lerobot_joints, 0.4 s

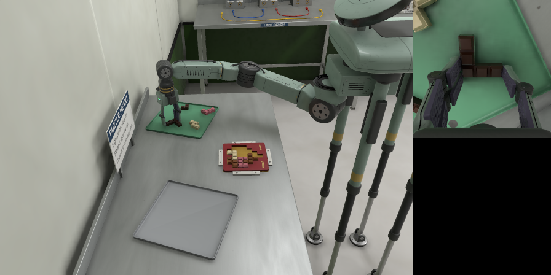R joints 38 98 -85 53 93 -99 -112, 880 -129 877, 0 0 -100, 79 61 0, 58. Torso joints 589. Base. Camera 622 1196 1712, 6 -81 -58, -100 -4 -5
{"j1.pos": 38.1, "j2.pos": 98.2, "j3.pos": -84.5, "j4.pos": 53.1, "j5.pos": 93.4, "j6.pos": -99.1, "j7.pos": -111.8, "grip.pos": 49, "t1.pos": 589.0, "forward.pos": 0.0, "left.pos": 0.0, "turn_left.pos": 0.0}

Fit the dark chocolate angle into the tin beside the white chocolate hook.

{"j1.pos": 39.3, "j2.pos": 100.2, "j3.pos": -84.5, "j4.pos": 55.5, "j5.pos": 94.7, "j6.pos": -98.7, "j7.pos": -110.2, "grip.pos": 47, "t1.pos": 588.7, "forward.pos": 0.0, "left.pos": 0.0, "turn_left.pos": 0.0}
